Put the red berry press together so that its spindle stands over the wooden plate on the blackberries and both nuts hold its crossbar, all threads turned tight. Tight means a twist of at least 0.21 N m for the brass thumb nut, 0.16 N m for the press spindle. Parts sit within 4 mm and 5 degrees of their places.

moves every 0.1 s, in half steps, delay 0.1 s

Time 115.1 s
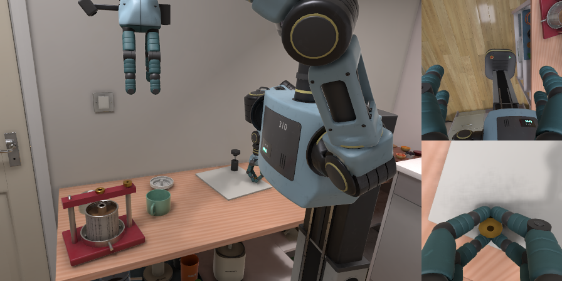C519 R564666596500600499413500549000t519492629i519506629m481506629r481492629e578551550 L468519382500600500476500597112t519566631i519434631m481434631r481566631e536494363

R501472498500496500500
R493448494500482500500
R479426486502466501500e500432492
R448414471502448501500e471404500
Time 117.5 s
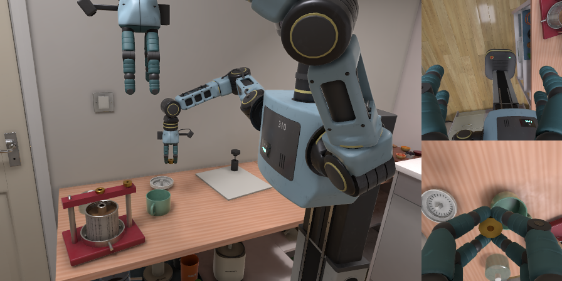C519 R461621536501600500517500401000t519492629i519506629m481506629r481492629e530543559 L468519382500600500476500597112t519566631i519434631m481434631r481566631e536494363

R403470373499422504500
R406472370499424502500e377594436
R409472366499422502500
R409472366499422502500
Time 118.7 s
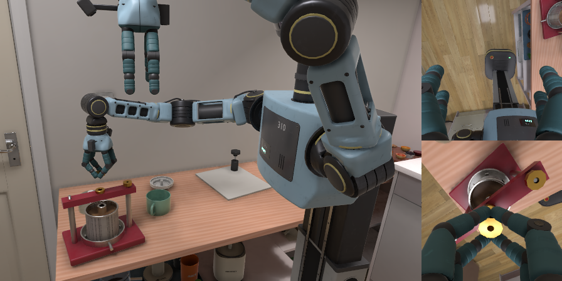C519 R412607472501600500600499494000t519492629i519506629m481506629r481492629e476566512 L468519382500600500476500597112t519566631i519434631m481434631r481566631e537494363

R469490454499474504500
R485494479499486504500
R493498494
hold
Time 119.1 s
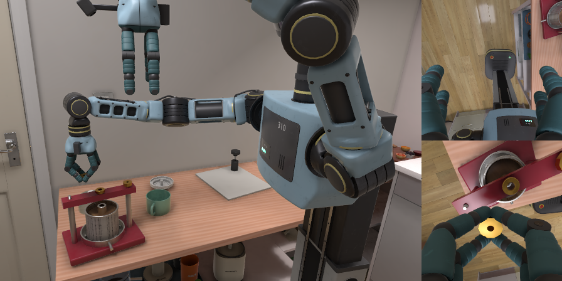C519 R406605462501600500599499514000t519492629i519506629m481506629r481492629e473561498 L468519382500600500476500597112t519566631i519434631m481434631r481566631e537494363

hold
hold
hold
B503501500
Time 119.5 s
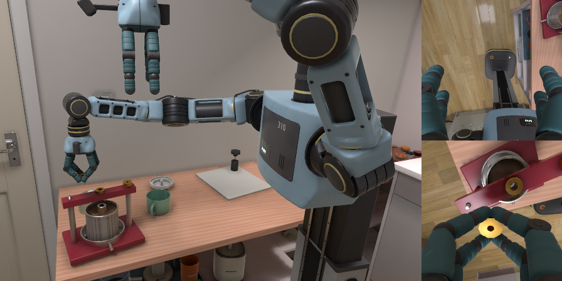C519 R405606462500600499599500515000t519492629i519506629m481506629r481492629e473561497 L468519382501600500476500597112t519566631i519434631m481434631r481566631e537494363

B513503500
B524506500
B530507500
B527506500
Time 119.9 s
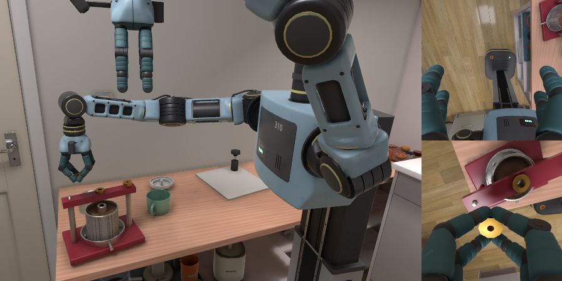C519 R400605459499600499599501515000t519492629i519506629m481506629r481492629e468561495 L464519380500600500476500597112t519566631i519434631m481434631r481566631e532494361

B518504500
hold
hold
hold
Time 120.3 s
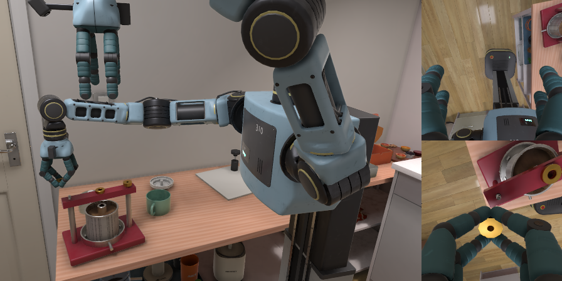C519 R392606455500600500599500515000t519492629i519506629m481506629r481492629e461561492 L455520375501600500476500597112t519566631i519434631m481434631r481566631e525494357

hold
hold
hold
hold
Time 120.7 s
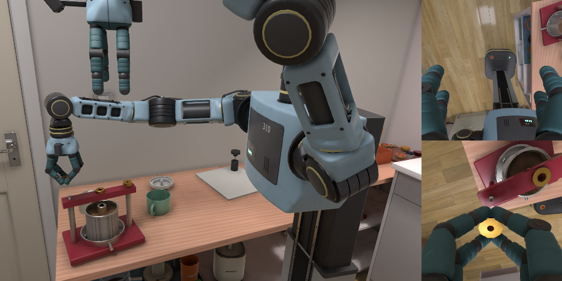C519 R394606456500600499599500515000t519492629i519506629m481506629r481492629e461561491 L457519376500600500476500597112t519566631i519434631m481434631r481566631e525494357

hold
hold
hold
hold
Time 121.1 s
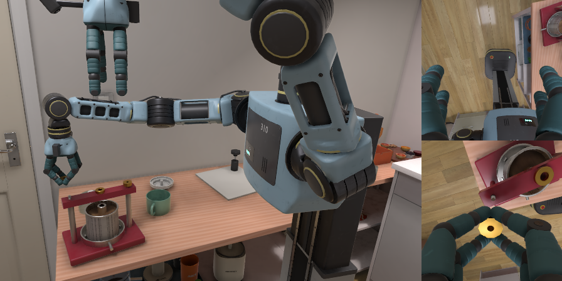C519 R394605456500600499599501515000t519492629i519506629m481506629r481492629e461561492 L457519376500600500476500597112t519566631i519434631m481434631r481566631e525494357

hold
R501506502500496500500
R504514507500492500500
R506532516502484501500
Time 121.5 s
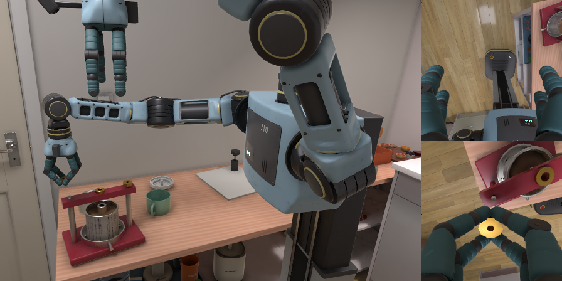C519 R393606456500600499599500516000t519492629i519506629m481506629r481492629e461561492 L456520376501600500476500597112t519566631i519434631m481434631r481566631e525494357

R505548520502478501500
R503554519502480501500
R503548513
R503536505500494500500
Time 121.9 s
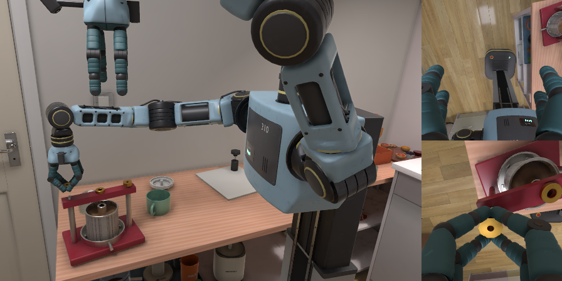C519 R393614459500600500596500526000t519492629i519506629m481506629r481492629e462564494 L457519376500600500476500597112t519566631i519434631m481434631r481566631e525494357

R504524501
R504516499
R504514499
R504512499
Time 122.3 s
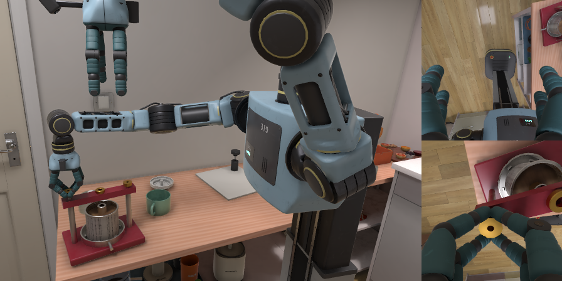C519 R393618460500600500596500528000t519492629i519506629m481506629r481492629e462566494 L457519376501600500476500597112t519566631i519434631m481434631r481566631e525494357

R504514499
hold
R504512501
hold
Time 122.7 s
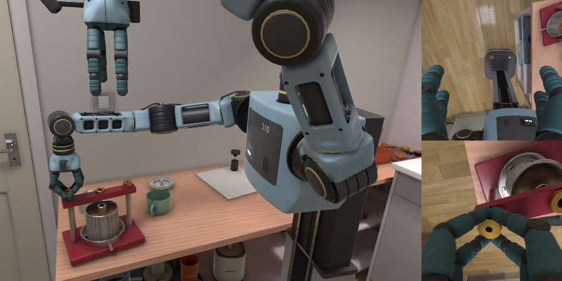C519 R393619459500600500596500528000t519492629i519504628m481505628r481492629e462567493 L457519376500600500476500597112t519566631i519434631m481434631r481566631e525494357

hold
hold
hold
R501500498500516500500
